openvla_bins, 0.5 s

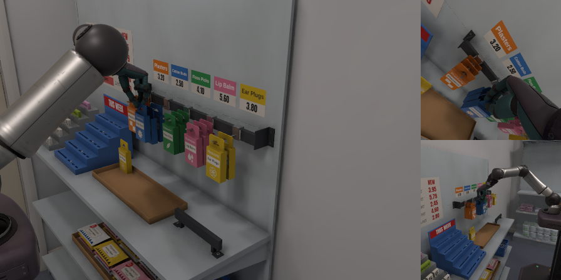R -219 -114 1195, 20 96 22, 75 -29 60, 0, tips 15 41 124, 24 54 125, 6 53 125, -10 42 56, -22 42 51. Base. Camera 642, 1 -93 -37

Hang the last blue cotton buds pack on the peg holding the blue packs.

137 129 136 149 137 105 0 128 128 128 128 128 128 128 128 128 128 128 128 128 128 128 128 128 128
